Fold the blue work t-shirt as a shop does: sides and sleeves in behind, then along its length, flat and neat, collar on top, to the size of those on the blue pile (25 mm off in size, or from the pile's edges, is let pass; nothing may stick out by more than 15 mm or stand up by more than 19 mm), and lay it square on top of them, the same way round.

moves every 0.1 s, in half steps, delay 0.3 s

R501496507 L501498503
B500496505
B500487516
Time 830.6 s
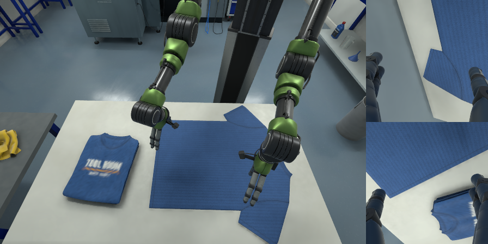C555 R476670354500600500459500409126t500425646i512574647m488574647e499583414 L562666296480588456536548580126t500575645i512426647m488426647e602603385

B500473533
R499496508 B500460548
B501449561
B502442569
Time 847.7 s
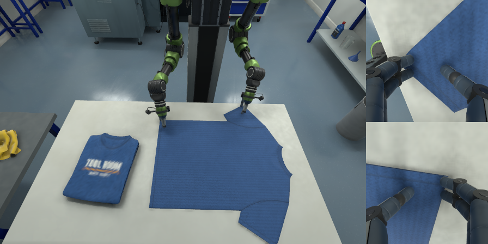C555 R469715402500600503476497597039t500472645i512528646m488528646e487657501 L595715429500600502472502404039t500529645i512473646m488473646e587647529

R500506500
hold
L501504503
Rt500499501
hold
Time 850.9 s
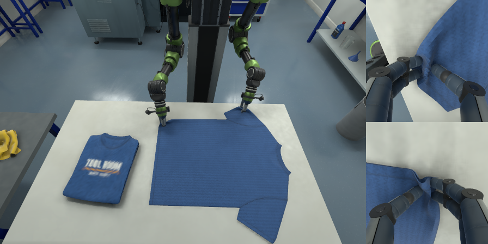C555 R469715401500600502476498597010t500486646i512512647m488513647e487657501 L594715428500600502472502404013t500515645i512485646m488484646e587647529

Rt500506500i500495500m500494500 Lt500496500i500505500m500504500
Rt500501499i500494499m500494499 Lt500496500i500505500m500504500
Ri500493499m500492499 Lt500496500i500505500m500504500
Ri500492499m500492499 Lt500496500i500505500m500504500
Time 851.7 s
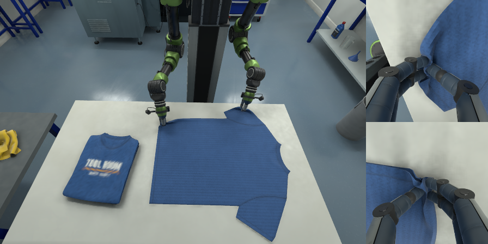C555 R469715402500600502476498597001t500487647i512505648m488506648e487657501 L594715428500600502472502404000t500508646i512494647m488493646e587647528

Lt500499500m500505500
Lt500496498i500504498m500502498
Lt500492497i500507497m500504497
Lt500491496i500508497m500505497
hold
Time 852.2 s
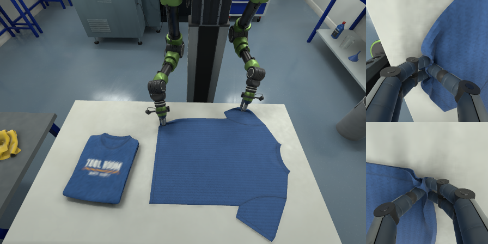C555 R469715401500600502476498597000t500489646i512506647m488506648e487657501 L595715429500600502472502404000t500510646i512496647m488496647e587647529

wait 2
R499502502t500515493i500489495m500488494 L499500502t500487494i500511495m500508496
R499498502t500519491i500486494m500485493 L500494500t500484492i500514493m500511494
R500494500 L500488500
R500492500t500519491i500486493 L501482498t500484492
R500488500503500499500 L500474496m500511495
R500486500 L501466494503500499500
R499484497 L500460489
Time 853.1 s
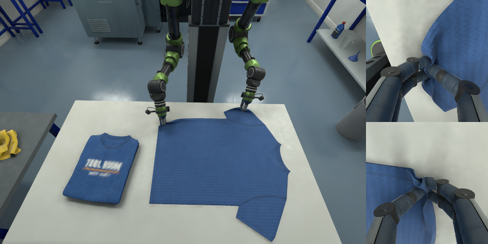C555 R469715401500600503476497597000t500489646i512505647m488506647e487657501 L594714428500600503472503404000t500509645i512497647m488497646e587648529

R500482496503500499500 L500454485504500500500
R501480494 L501450478
R501478492504500500500 L500446474504500500500
R499476491 L498444469
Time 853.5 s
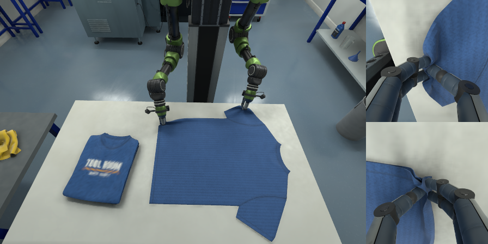C555 R469713401500600504476497597000t500489646i512505647m488506647e487657500 L594709427500600504472503404000t500508645i512497647m488497646e587648528

R498476488504500500500 L499444467504500500500
R498478488504500500500 L498446464504500500500
R498478488504500500500 L499448462
R500480489504500500500 L498448460504500500500
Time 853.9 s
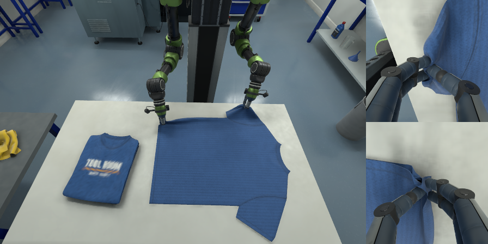C555 R469709400500600505476495597000t500489646i512505647m488506647e486657498 L594701423500600505472505404000t500508645i512497647m488497646e589650523

R499480487504500500500 L499450458
R499480487 L499452456504500500500
R499482487504500500500 L500454454504500500500
R499482487 L499456452
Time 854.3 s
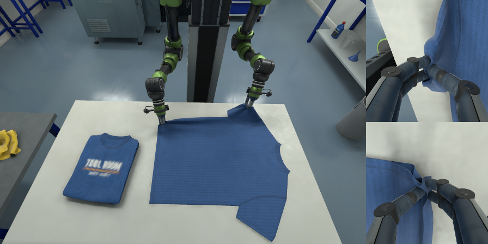C555 R469706398500600508476493597000t500489646i512505647m488506648e485658494 L594693417500600508472507404000t500508645i512497647m488497646e590653515

R500482485504500502500 L499458452504500502500
R500482485504500500500 L498460449504500502500
R498482484504500500500 L498462449504500500500
R498484484504500500500 L500462445504500500500
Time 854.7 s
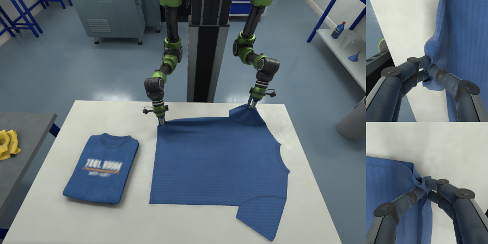C555 R469703395500600510476491597000t500489646i512505647m488506648e484658491 L594686410501600510472510404000t500508645i512497647m488497646e592656504

R498486484 L499464443504500500500
R499486482504500500500 L499466441
R499486482 L498470438504500500500
R500488480504500500500 L499474436
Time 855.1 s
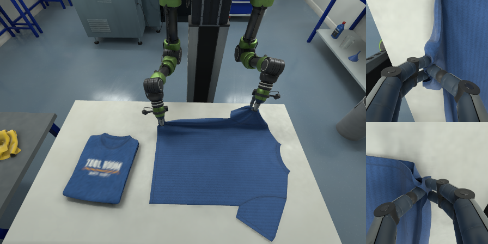C555 R469701393500599512476488596000t500489646i512505647m488506648e483658487 L594680401500599512472512405000t500508645i512497647m488497646e593658492

R500490480 L498478434
R500494480504500500500 L499484432503500499500
R498496480 L497492431504500500500
R498498480 L499502432
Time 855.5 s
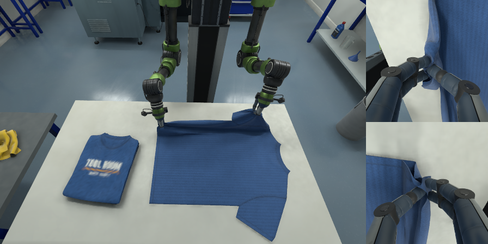C555 R469699390500599514476486596000t500490646i512505647m488506648e482658482 L594676392500599514472514405000t500508645i512497647m488497646e594658479

R498502480504500502500 L499510432504500502500
R500504480 L498516434502500501500
R500506480504500500500 L499520436502500501500
R501510483 L498524438503500499500
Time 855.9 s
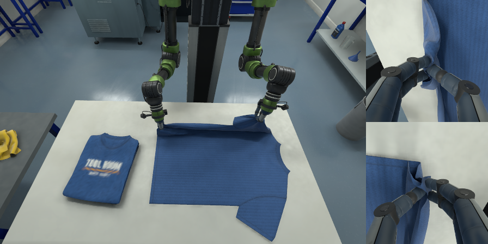C555 R469699386501599516476484596000t500490646i512505647m488506648e481658478 L593675381501599517472516405000t500508645i512497647m488497646e594656467

R499510482503500499500 L499526443
R500510485504500500500 L499528447503500499500
R499508487 L498526454502500501500
R498508488 L498524460502500501500
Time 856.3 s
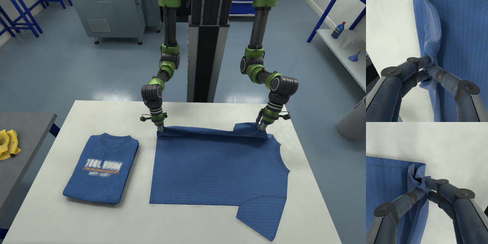C555 R469700383500598518476482596000t500490646i512505647m488506648e481657474 L593678371500598519472518406000t500508645i512497647m488497646e595654458

R499508491502500501500 L499522467
R499508493 L498518473
L500516480500500500500
R500502496 L499510487
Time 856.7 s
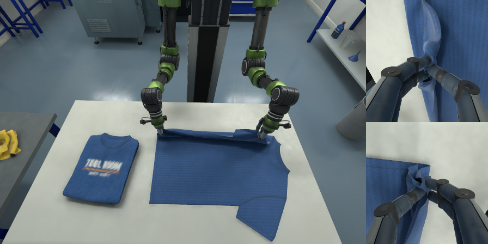C555 R468702381500598520476480595000t500490646i512505647m488506648e480657471 L593683363500598521472520406000t500508645i512497647m488497646e595651451

R501500498500500500500 L499506491500500500500
hold
hold
R499500502
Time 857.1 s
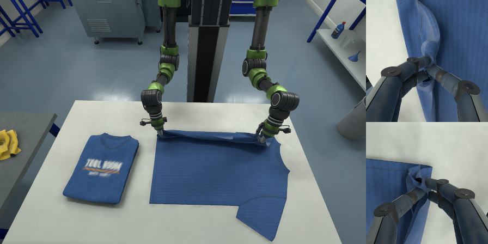C555 R468703380500598521476480595000t500490646i512505647m488506648e480656469 L593685360500598521472520406000t500508645i512497647m488497646e595650448

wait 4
R501498503
hold
hold
L500500500
R500500500 L499502497
R499502497503500499500 L499508491
R500504496 L498514484503500499500
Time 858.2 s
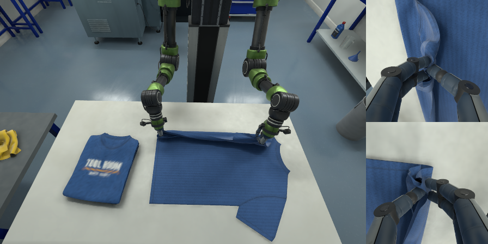C555 R468703380500598521476480595000t500490646i512505647m488506648e480656469 L593686359500598521472520406000t500508645i512497647m488497646e595650448

R499508493 L500522476
R499510493502500501500 L499528467503500499500
R499514491502500501500 L500534465502500501500
R499514491504500502500 L501540463502500501500
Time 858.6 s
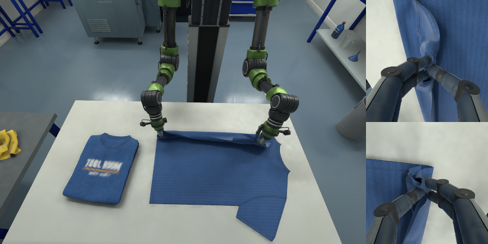C555 R468703379501598522476479595000t500490646i512505647m488506648e480656468 L593687358500598521472521406000t500508645i512497647m488497646e595649447

R500514489504500500500 L501542463502500501500
R500516489 L500546465504500500500
R500516489503500499500 L500546465
R499518491503500499500 L498548469
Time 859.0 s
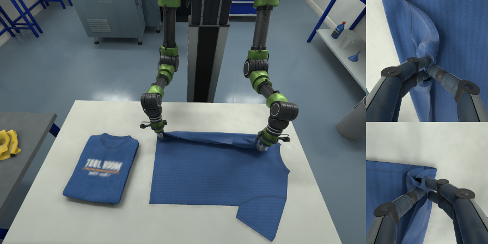C555 R468705378500597523476478595000t500490646i512505647m488506648e479656466 L592692353500597523472523407000t500508645i512497647m488497646e595647442

R499518493503500499500 L499548471503500499500
R499518493504500502500 L500546476
R498516495 L500542480502500501500
R499512497502500501500 L500536485
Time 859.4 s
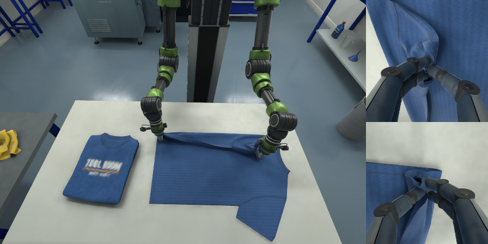C555 R468708376501597525476476594000t500490646i512505647m488506648e479655464 L592699347501597526472525407000t500508645i512497647m488497646e595644436

R500508500 L499528491500500500500
R500506500 L500518496
hold
R500502500500500500500 L500504500500500500500
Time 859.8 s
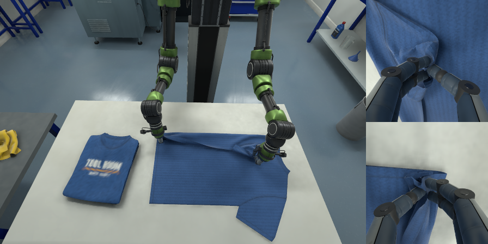C555 R468711375500596527477474594000t500490646i512505647m488506648e479655462 L592706343500596527472526408000t500508645i512497647m488497646e595640431

hold
hold
hold
hold
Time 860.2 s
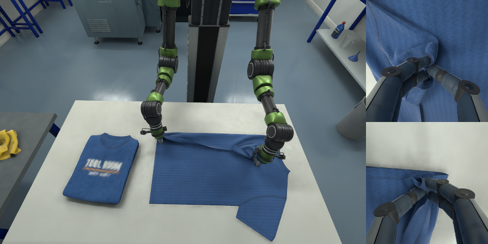C555 R468712374501596527476474594000t500490646i512505647m488506648e479655461 L592709342501596527472526408000t500508645i512497647m488497646e595639429

hold
R499498506 L499500506
R501500509 L501504509
R499502513 L501508513
R501502513 L501510518
R500502515 L501510518
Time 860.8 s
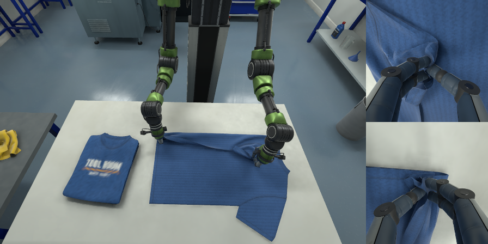C555 R468712374501596527477474594000t500490646i512505647m488506648e479655461 L592709342501596527472526408000t500508645i512497647m488497646e595639429

R501502513 L502508516
hold
L501502507
hold
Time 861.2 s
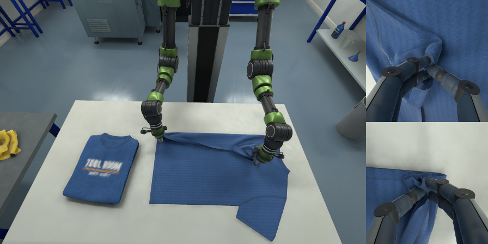C555 R468712376501596527477474594000t500490646i512505647m488506648e479655463 L592711344501596527472526408000t500508645i512497647m488497646e595641431

hold
hold
R501498494t500518491i500487494 L498498495498500499500t500485493
R499498487496500500500t500510494i500495496m500493495 L499498487496500500500t500493496i500505496m500503497
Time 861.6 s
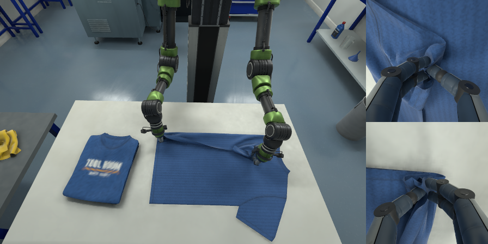C555 R468712377501596527477474594000t500490646i512505647m488506648e479655464 L592711345501596527472526408000t500508645i512497647m488497646e595641432

R499498478494500499500t500495498i500510499m500508498 L499498478494500499500t500507499i500489499m500489500
R500498476491500501500t500484499i500519499m500518499 L500498476493500501500t500518501i500480500m500479501
R500498476t500482500i500520500m500520500 L500496474491500501500t500520501i500477500m500477501
R500496476491500501500t500486501 L500496474491500501500i500483501m500485501
R500496476491500501500t500494501i500507501m500507501 L500496476491500501500t500506500i500492500
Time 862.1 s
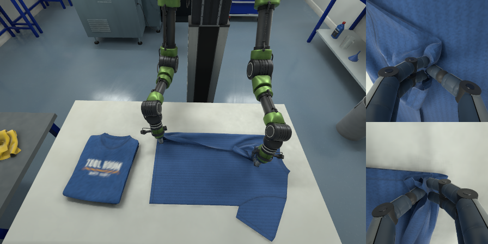C555 R468712375501597525476476594004t500488644i512509646m488509646e479655463 L592711343501597526472525407000t500510644i512493646m488492645e595641431

R500496476491500501500t500499500i500502500m500502500 L500498476491500501500
R500496474491500501500 L500496476491500501500
R500496474491500501500t500501500 L498494473491500501500
R499490471491500501500 L498490473491500501500
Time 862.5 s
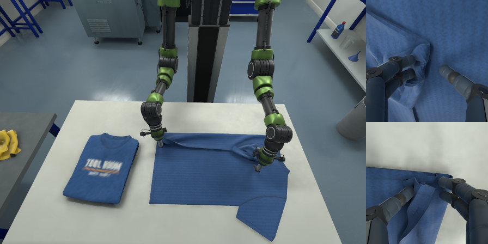C555 R468712370500598521477479595037t500472645i512526647m488526647e479655461 L592711339500598521472521406036t500528645i512474646m488474647e595639429

R499482471489500500500 L499482471489500500500
R500476470487500499500 L499478471487500499500
R500472470487500501500 L498474469487500501500
R499470467487500501500 L499474467487500501500
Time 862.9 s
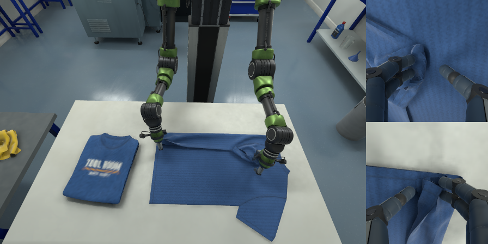C555 R468711366500599517477484596036t500473645i512526646m488526646e478654459 L592710334500599517472516405037t500528645i512474646m488474647e595638427

R499470467487500501500 L499472467487500501500
R499470467487500501500 L501474468487500501500
R498472469487500501500 L500474470487500501500
R498472469487500501500 L500474470487500501500
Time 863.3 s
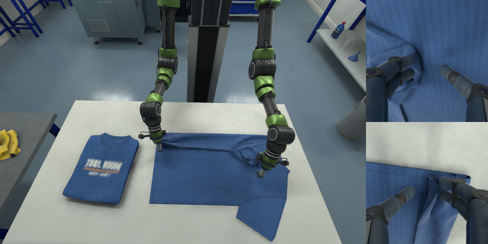C555 R468707361500599510477490597036t500473645i512526646m488526646e478654458 L592707329500599510472510405037t500528645i512474646m488474647e595637426

R499472471487500499500 L499474471487500501500
R501480478 L499480478
R501486487494500499500 L498488488494500499500
L500494496
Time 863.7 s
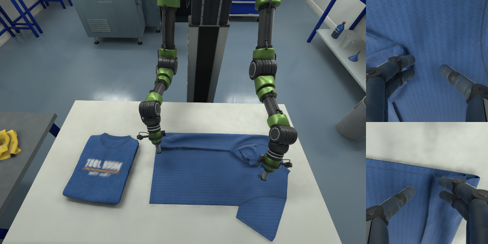C555 R467703355500600503477497597036t500473645i512526646m488526646e478653456 L592703323500600503472503404037t500528645i512474646m488474647e595636425

hold
hold
hold
hold
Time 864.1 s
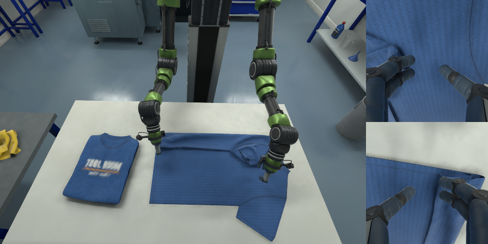C555 R467701353500600500477500597036t500473645i512526646m488526646e478653455 L592702321500600500472500404037t500528645i512474646m488474647e595635424

R500500504t500505500i500496500m500496500 L499498506t500496500i500505500m500505500
R501500509 L497498512500502500500
R503500514500504500500t500505500i500496500m500496500 L495498522500504500500t500496500m500505500
R502498520500506500500t500505500i500496500m500496500 L493498532500506500500t500496500i500505500m500505500
R505500528500508500500i500496500m500496500 L491498542500508500500t500496500
R505502535500508500500t500501500i500499500m500499500 L488498549500510500500t500496500
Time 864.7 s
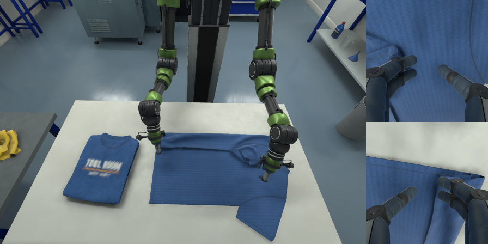C555 R468701353500600500477500597029t500477645i512523646m488523646e478653455 L592701321500600500471500404030t500525645i512478646m488478647e595636425

R505504539500510500500t500506498i500495499m500495499 L487500555500512500500t500497499i500502499m500503499
R505504539500510500500t500502500i500499500m500499500 L485502559500514500500t500499500i500501500m500501500
R505506539500510500500t500507498i500495499m500495499 L486502557500514500500t500496499i500503499m500504499
R504506537500510500500t500497501i500500501m500500501 L484502556502514501500t500492497i500507498m500507498
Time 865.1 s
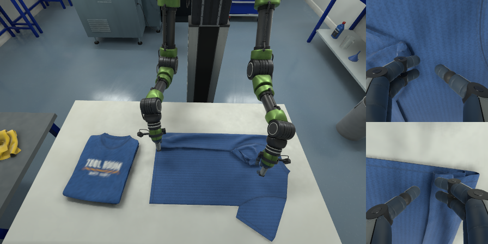C555 R468702357500600500481500598022t500481645i512520646m488520646e478654459 L590701327500600500467500405021t500520645i512481646m488482647e594640430

R504508537500510500500t500497501 L485504555502512501500t500500501i500500501m500499501
R504510537500510500500 L485504555502512501500i500498501m500497501
R504512537500510500500 L485506555500512500500
R503514538 L486504553500514500500
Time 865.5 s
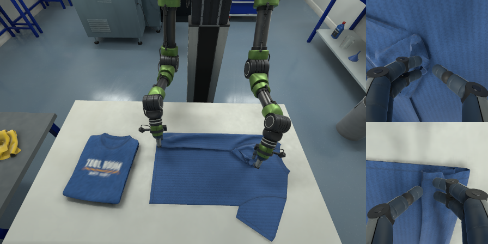C555 R469703363500600500486500599016t500484645i512517646m488517646e480656465 L588702336500600500460500408012t500515643i512486645m488486645e594645438

R503518538500506500500 L486508553500512500500
R502522536500506500500 L485514555500512500500
R501524529 L486522553500510500500
R500526520500504500500 L485530550500508500500
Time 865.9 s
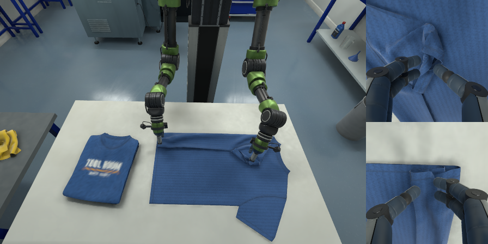C555 R469705368500600500491500600020t500481646i512518647m488518647e481657470 L585703344500600500454500411019t500519645i512483646m488482647e593649446

R501528513 L490536539500506500500
R501532507 L493540525500506500500
R500530504 L497540512
R501528503 L499538506
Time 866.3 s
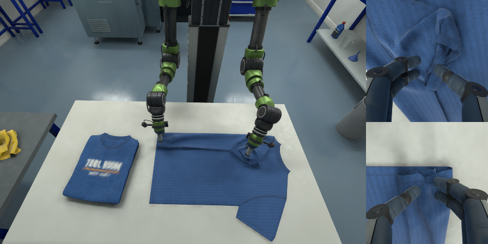C555 R469709372500600500493500600020t500481646i512518647m488518647e481657475 L583706352500600500450500414019t500519646i512482646m488482647e593652453

R499522502 L501530503
R499516502 L501522503
hold
hold
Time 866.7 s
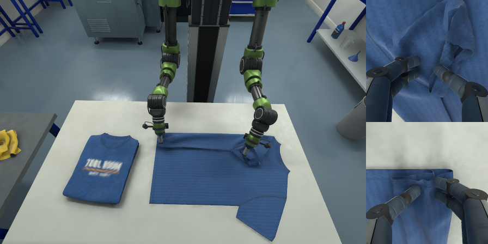C555 R469713373500600500494500600020t500481646i512518647m488518647e481657476 L583713354500600500448500415019t500519646i512482646m488482647e593653456

Rt500499500 Lt500501500
hold
hold
hold
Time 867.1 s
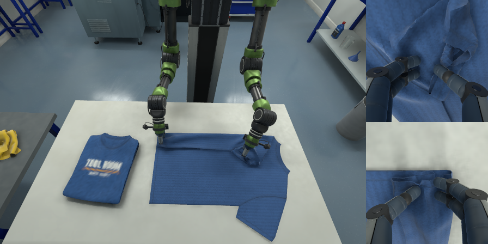C555 R469714373500600499493501600020t500481645i512518647m488518647e481657476 L583714354500600500448500415019t500519645i512482646m488482647e593653455

Lt500511501
Rt500498501 Lt500517503
Lt500517503
Lt500517502
Lt500517501
Lt500517500
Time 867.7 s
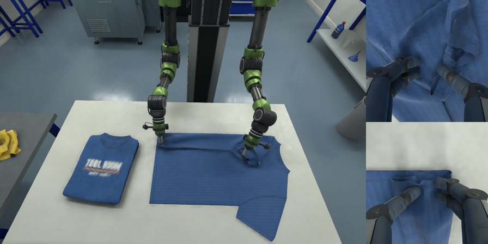C555 R469715373500600499493501600020t500481645i512518647m488518647e481657476 L583714354500600499448500415027t500527646i512483646m488483647e593653455

Lt500517500
Lt500517499
Lt500515499
Rt500498501 Lt500513498
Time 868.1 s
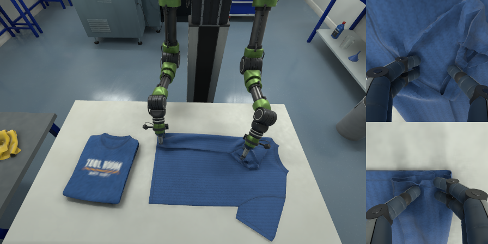C555 R469714373500600499493501600020t500481645i512518647m488518647e481657476 L583714354500600499448499415043t500543648i512482646m488483647e593653456

Lt500510499
L499502502t500509499
Lt500507499
Lt500507499
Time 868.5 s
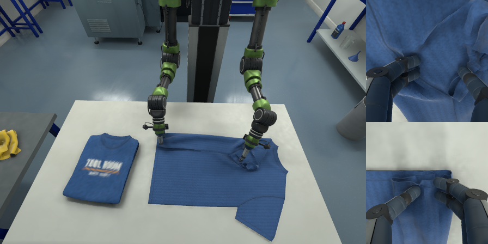C555 R469714373500600499494501600020t500481645i512518647m488518647e481657476 L583714354500600499448499415059t500559647i512483646m488483646e593653456

Rt500493500 Lt500506499
Rt500487502 Lt500506499
Rt500483503 Lt500506499
Rt500483503 Lt500506499
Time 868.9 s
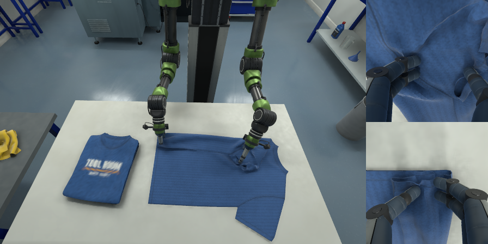C555 R469714373500600499493501600020t500481645i512518647m488518647e481657476 L583715354500600500448500415068t500568646i512483646m488483646e593653455

Rt500483502 Lt500506498
Rt500485501 Lt500506498
Rt500486500 Lt500506498
Rt500487499 Lt500505498
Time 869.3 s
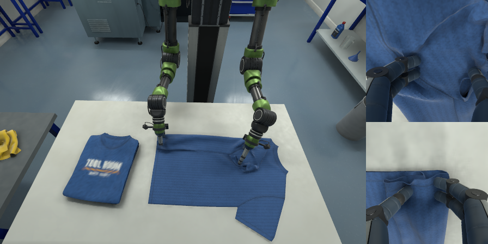C555 R469714373500600499494501600034t500467647i512518647m488518647e481657476 L583715354500600500448500415075t500575645i512483646m488483646e593653455

Rt500488498 Lt500505498
Rt500490498 Lt500505498
hold
hold
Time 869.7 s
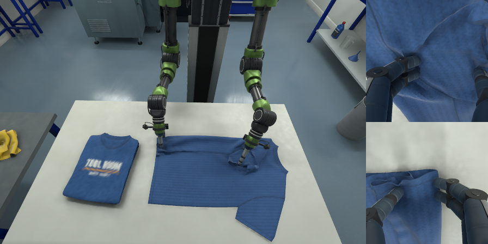C555 R469714373500600499494501600048t500453647i512518647m488518647e481658476 L583715354500600500448500415081t500581642i512483646m488483646e593653455

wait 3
R501500503 L500500504
R500500504 L502500505
R500502511 L502502510
R499502517 L505502513
R499502522 L508502517
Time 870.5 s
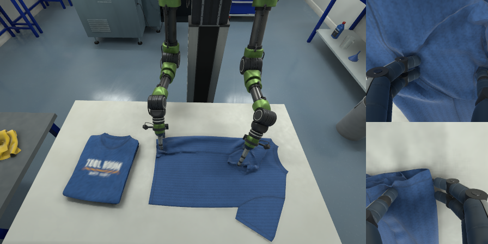C555 R469715373500600499494501600056t500445646i512518647m488518647e481658476 L583715354500600500448500415086t500586640i512483646m488483646e593653455

R500500524t500501500 L509500519
R500500526 L509500519
R500500526 L509500519
R500502526 L509502519
